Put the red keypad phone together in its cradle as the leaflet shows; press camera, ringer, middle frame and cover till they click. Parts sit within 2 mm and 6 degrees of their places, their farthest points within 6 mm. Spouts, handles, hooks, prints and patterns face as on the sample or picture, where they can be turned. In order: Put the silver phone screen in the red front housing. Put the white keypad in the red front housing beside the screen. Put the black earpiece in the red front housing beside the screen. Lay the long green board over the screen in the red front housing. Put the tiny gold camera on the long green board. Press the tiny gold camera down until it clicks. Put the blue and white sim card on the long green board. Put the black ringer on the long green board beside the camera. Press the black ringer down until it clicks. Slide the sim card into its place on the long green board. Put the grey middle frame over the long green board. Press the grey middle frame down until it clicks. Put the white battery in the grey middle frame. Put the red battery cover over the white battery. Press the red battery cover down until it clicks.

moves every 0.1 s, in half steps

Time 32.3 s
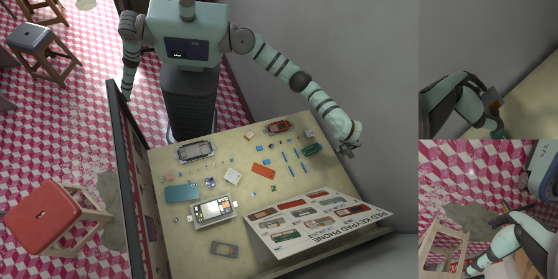C565 R362822423443526422549587494081t513490603i518589604m503590605e403724475 L656697334502599489404499473027t514487591i513434592m505462554e608671402

R499492504e500488483 L498494499e487498491
R501500503501500498500e500500496 L497500501501500498500t498496499
hold
hold
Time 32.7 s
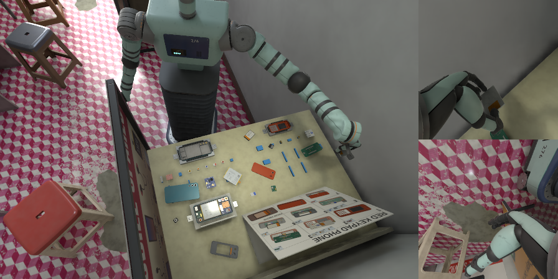C565 R362822423444527422549587494081t513490603i518589604m503590605e403722472 L656698333503599490404500473027t513487591i513433592m505462554e606671400

hold
B501498501
B504489504
B509475509
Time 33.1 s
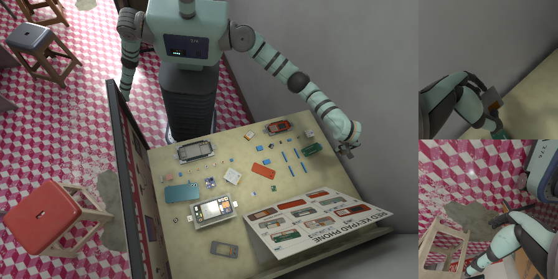C565 R361821422444527422549587494081t513490603i518589604m503590605e401722471 L656699334502599490404500473027t513487591i513433592m505462554e605670401

B514463513
B517454517
B519448519
B520447519
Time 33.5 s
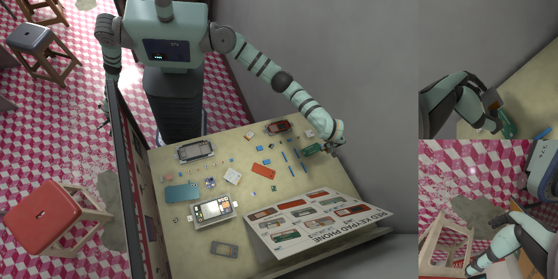C565 R342822410448527419550587497081t513490603i518589604m503590605e381722460 L640698336504599490405500468027t513487591i513433592m505462554e588671400

B519451518
Lt501496499 B516459515
R502494501 B511470511
B506484506
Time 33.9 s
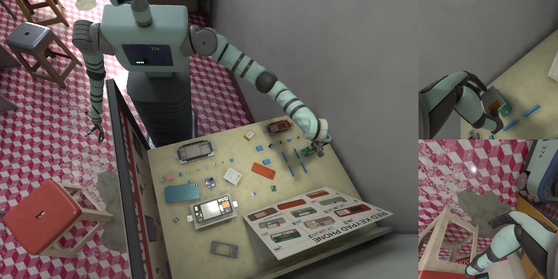C565 R326823397452527417550586499081t513490603i518589604m503590605e362722450 L627697336504599490407501464027t513487591i513433592m505462554e572670399

hold
hold
hold
hold
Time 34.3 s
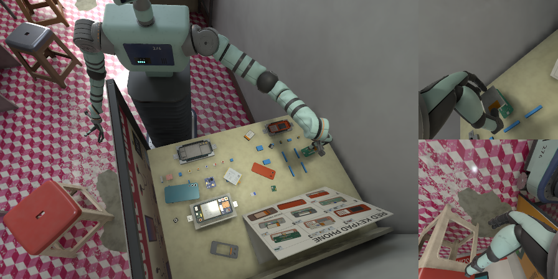C565 R326821396452527416549587499081t513490603i518589604m503590605e361722449 L628698338504599490407500464027t513487591i513433592m505462554e571670399

hold
hold
hold
hold
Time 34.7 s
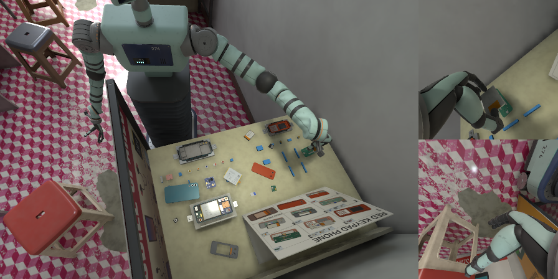C565 R325822396452527416550587499081t513490603i518589604m503590605e361722449 L627698337504599490407500464027t513487591i513433592m505462554e571670399

hold
hold
L492500512
L486508527
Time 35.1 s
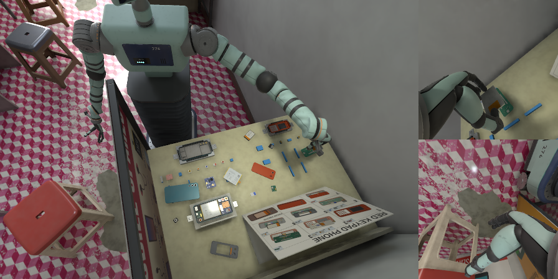C565 R325822396452527416550587499081t513490603i518589604m503590605e361722449 L626699339504599490407500464027t513487591i513433592m505462554e571671400

L480518548500502500500
L473528565500504500500
L468536576500504500500
L463538582
